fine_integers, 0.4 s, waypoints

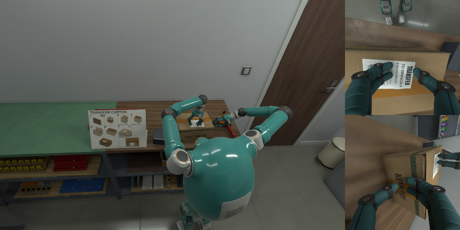R 414 -270 100, 27 75 -61, 21 57 79, 17, tips 0 -17 146, 12 16 147, -12 16 147. L 433 -76 155, 2 13 -99, 21 97 13, 42, tips 0 31 146, 12 -28 146, -12 -28 146. Base. Camera -456 482 1135, 70 -29 -66, -35 -94 4
41438,-26979,9989,4661,26526,13072,1665,0,-1745,14576,1152,1621,14663,-1151,1639,14655,43298,-7635,15498,3257,31073,2109,4173,0,3066,14556,1152,-2809,14620,-1151,-2824,14616,0,0,0

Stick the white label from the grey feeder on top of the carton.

41550,-26969,9961,4667,26527,13083,1675,0,-1807,14594,1151,1646,14659,-1151,1677,14666,42241,-11374,15244,3246,31089,2120,4928,0,3096,14562,1152,-3540,14749,-1152,-3556,14745,-2,-22,-8
